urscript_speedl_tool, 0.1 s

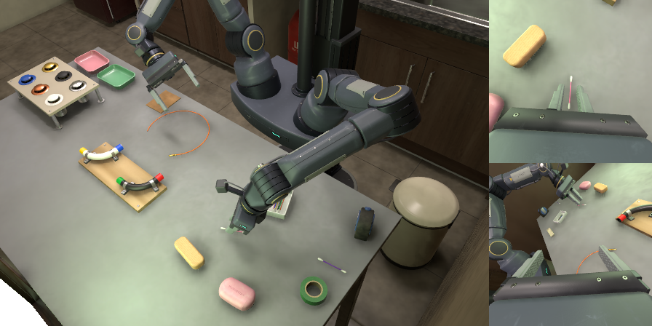R -244 736 937, 54 50 -68, -84 43 -35, 110. L -93 867 562, -46 88 13, 26 0 97, 24. Camera 901, -5 75 66, 100 7 0

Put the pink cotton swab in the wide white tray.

speedl(in_tool([0.000, 0.000, 0.000, 0.00, 0.00, 0.00]), a=5) # right
rq_move(0) # right
speedl(in_tool([-0.017, 0.004, 0.043, 0.00, 0.00, 0.00]), a=5) # left
rq_move(199) # left
